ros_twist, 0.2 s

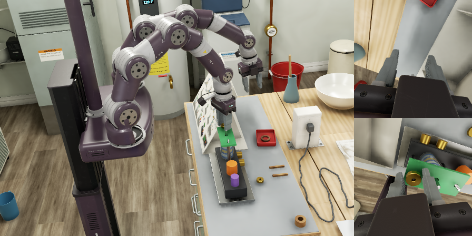R 422 -30 190, 0 1 -100, 45 -89 0, 34. L 590 217 202, 12 0 -99, -98 -17 -12, 51. Base. Camera 221 -1419 1131, 1 84 -54, 99 -7 -9

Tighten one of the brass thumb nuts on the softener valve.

right_twist: {linear: {x: 0.003, y: -0.001, z: -0.001}, angular: {x: -0.02, y: -0.03, z: 2.08}}
right_gripper: {position: 0.034}
left_twist: {linear: {x: 0.000, y: 0.000, z: 0.000}, angular: {x: 0.00, y: 0.00, z: 0.00}}
left_gripper: {position: 0.051}
cmd_vel: {linear: {x: 0.000, y: 0.000}, angular: {z: 0.00}}
